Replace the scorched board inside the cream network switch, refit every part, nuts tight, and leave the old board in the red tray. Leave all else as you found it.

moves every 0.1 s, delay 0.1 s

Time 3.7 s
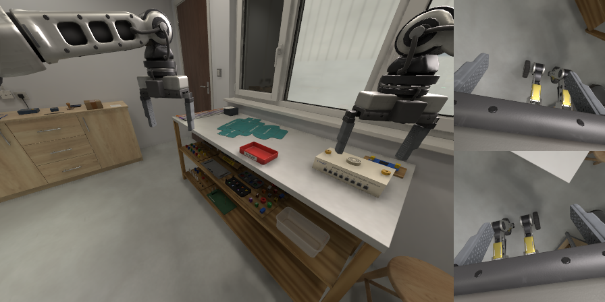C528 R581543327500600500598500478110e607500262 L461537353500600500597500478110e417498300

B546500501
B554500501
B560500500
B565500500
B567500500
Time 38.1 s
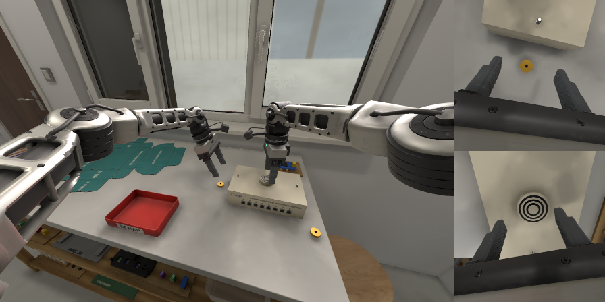C528 R536583359500600500517500599069e561522291 L494586371543590489474500403075e434528315

L500500500499500497500
hold
L500500500500500499500
hold
hold
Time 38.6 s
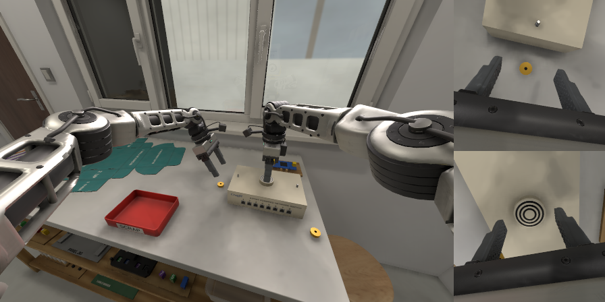C528 R536583360500600500525500597069e559523291 L494586371546588488474500403075e433529315

R500507500
R501513500
R501517500
R500516500
R500511500
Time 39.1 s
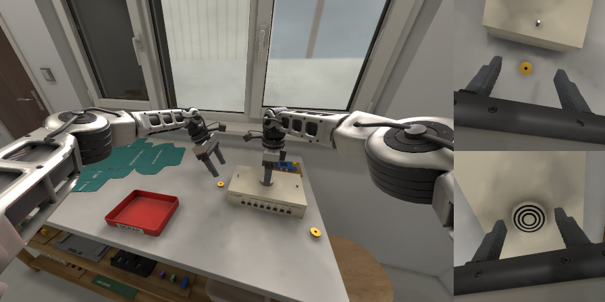C528 R536589360500600500525500597069e559526292 L494586371545588488474500403075e433529315

R500506500
hold
hold
hold
R500500500501500500470
hold
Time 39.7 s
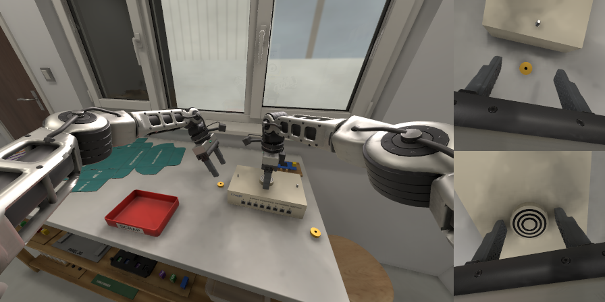C528 R536590360500600500525500597061e560526292 L494586371545588488474500403075e433529315

hold
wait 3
R500491500
R500482498
R497478490
R494481478
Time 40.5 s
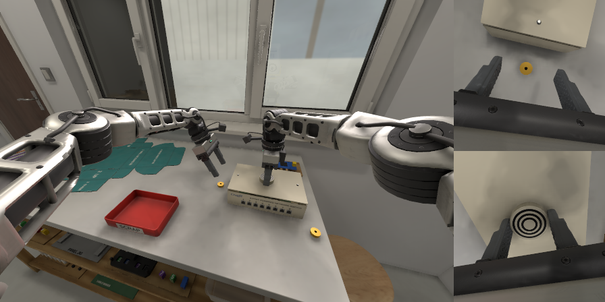C528 R536586359500600501525499597051e562521291 L494586371545588488474500403075e433529315

R490488465
R487494455e525466485
R485498448e521467482
R485499446
R485500448
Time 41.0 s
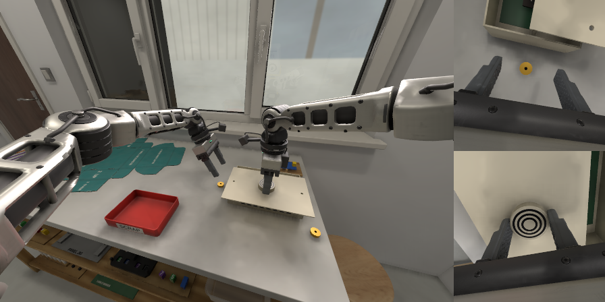C528 R530582337500600501525499597051e575504283 L494586371545588488474500403075e433529315

R486502452
R489512462
R492525474
R496537487
R499542496 L500500500
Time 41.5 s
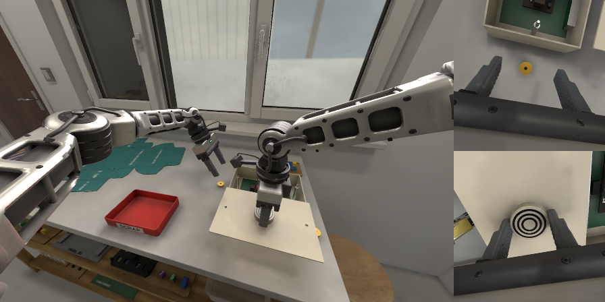C528 R525589318500600501525499597051e576501281 L494586371545588488474500403075e433528315

R500538499
R500530500
R500517500
R500507500
hold
